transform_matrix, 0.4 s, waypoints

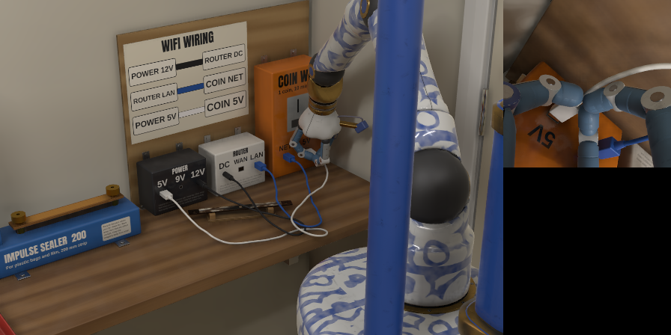R 663 -140 39, 31 -8 -95, -36 91 -19, 3, tips 0 -13 133, 2 4 132, -9 7 133. Base. Camera -832 681 790, 83 -37 -41, -41 -91 -2
matrix: -0.878 -0.365 0.309 0.663 -0.405 0.911 -0.077 -0.140 -0.253 -0.193 -0.948 0.039; gripper: 0.003; thumb: 0.000 -0.013 0.133; index: 0.002 0.004 0.132; middle: -0.009 0.007 0.133
base: 0.000 0.000 0.000

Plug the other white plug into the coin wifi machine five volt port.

matrix: -0.812 -0.322 0.486 0.670 -0.395 0.917 -0.051 -0.140 -0.430 -0.233 -0.872 0.044; gripper: 0.000; thumb: 0.000 -0.005 0.128; index: -0.005 -0.003 0.126; middle: -0.001 0.001 0.127
